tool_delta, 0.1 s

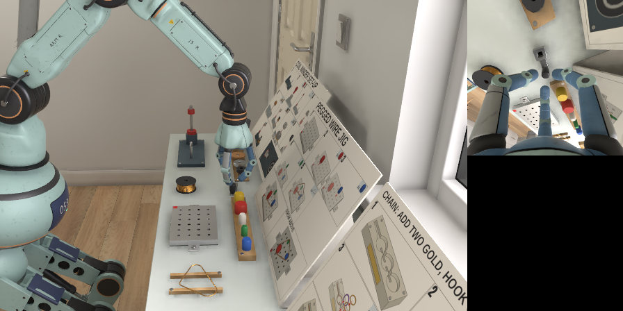R 8 545 1115, -1 100 0, 63 1 -77, 27, tips 0 -21 146, 19 11 147, -19 11 147. Base. Camera 1357, 1 40 92, 100 -2 0

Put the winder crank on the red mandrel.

R500502517500500500501t500500500i500500500m500500500 B500500500
